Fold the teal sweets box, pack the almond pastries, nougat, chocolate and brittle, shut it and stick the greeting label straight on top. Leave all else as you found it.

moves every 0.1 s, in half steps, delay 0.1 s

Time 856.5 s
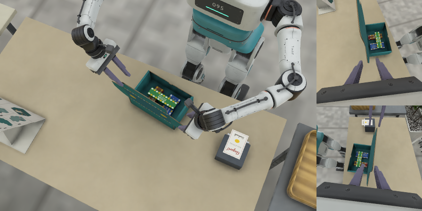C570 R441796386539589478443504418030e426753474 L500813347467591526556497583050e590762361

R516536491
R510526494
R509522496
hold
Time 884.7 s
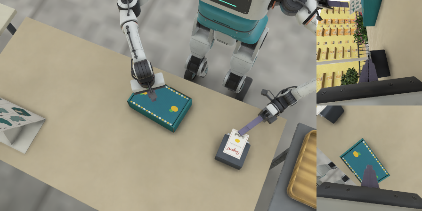C570 R467831379506600497402505479000e448768455 L560852344418514444507599515000e660785397

L519444518
L506444521
L485452524
L455472535500502500500
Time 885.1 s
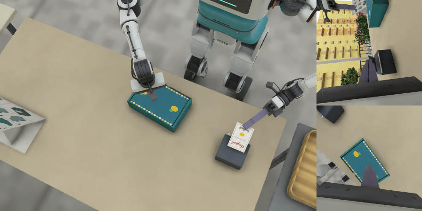C570 R467831379506600496402505479000e448768455 L563840348418514444507599515000e668779404

L427490544500504500500
L410500550498506501500
L407502553
L406500551500504500500e437536451
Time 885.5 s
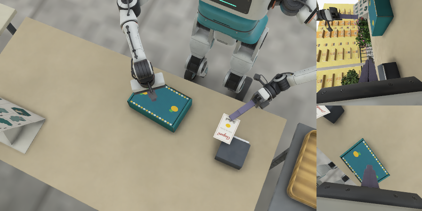C570 R467831379506600497402505479000e448768455 L546838358417514446507599514000e664782399

L405500554e428536449
L404500552500504500500e422540454
L407502553500504500500e417542460
L406500551500504500500e411540466
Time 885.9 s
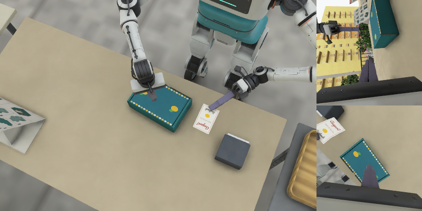C570 R467831379506600497402505479000e448768455 L525838370415514449508599514000e648791389

L406500551500504500500e405540473
L407500553500504500500e403538480
L407502553502504499500e402536489
L405500554502504499500e401532496
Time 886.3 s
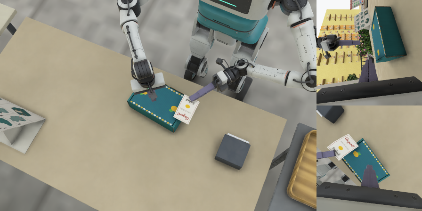C570 R467831379506600497402505479000e448768455 L504838381414514451508599514000e627800383

L407500553500504500500e401530502
L410504550500504500500e405526509
L418508545500504500500e416524516
L444526533
